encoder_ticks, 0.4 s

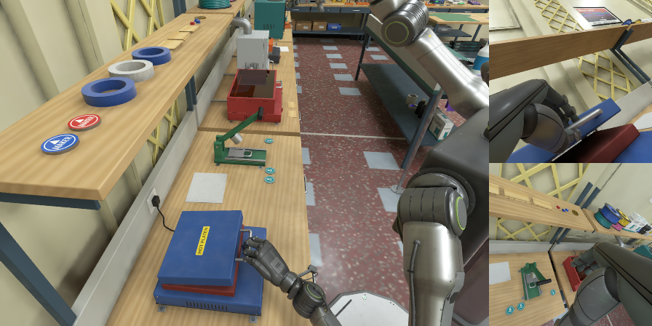R joints 126 10 27 14 -112 23, 710 11 809, 0 0 -100, 100 0 0, 114, tips 18 -13 147, 25 124 148, 5 125 149, -15 125 145, -33 123 122. L joints -35 38 127 -84 -25 118, 426 490 166, 87 14 -48, -47 -10 -88, 2, tips 20 -44 148, 28 -70 149, 7 -58 146, -11 -48 71, -25 -48 64. Torso joints 841. Camera -15 853 969, 62 -49 -61, -62 -78 0
3478,2165,2353,2211,775,2311,114,18,-13,147,25,124,148,5,125,149,-15,125,145,-33,123,122,1654,2482,3493,1091,1766,3392,2,20,-44,148,28,-70,149,7,-58,146,-11,-48,71,-25,-48,64,841

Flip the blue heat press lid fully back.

3474,2165,2362,2211,770,2312,114,18,-13,147,25,124,148,5,125,149,-15,125,145,-33,123,122,1673,2689,3585,1325,1593,3280,0,21,-76,133,25,-54,142,6,-53,143,-12,-50,67,-25,-49,61,842
